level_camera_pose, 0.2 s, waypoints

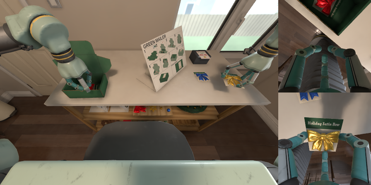R 520 351 361, 1 100 0, 77 0 -63, 79, tips 0 -56 147, 42 26 147, -31 19 146. L -251 328 290, 0 100 0, 34 0 94, 21, tips 0 19 147, 16 -9 146, -16 -9 146. Base. Head 0 52. Camera 489, 0 79 62, 100 0 0
R630588340501600500577500437079t500500500i500500500m500500500 L437582322500600500534500594021t500500500i500500500m500500500 B500500500 E500500

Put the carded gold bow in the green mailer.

R610586335500600500566500425064t500512499i490486498m501499499
